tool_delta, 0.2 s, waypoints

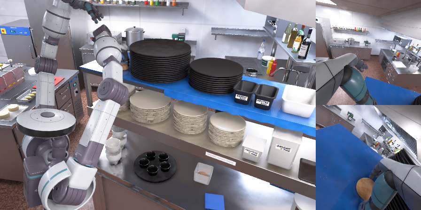R -228 565 1509, 12 99 -10, 66 0 75, 55, tips 21 7 153, 21 110 154, 8 54 93. L -387 305 1674, 63 78 0, -1 1 -100, 119, tips 21 14 152, 30 -130 154, 6 -130 154. Camera 1327, 1 49 87, 100 -1 0

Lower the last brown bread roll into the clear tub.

R500500502500500500489t500509500i500493500m500500500 L500500500
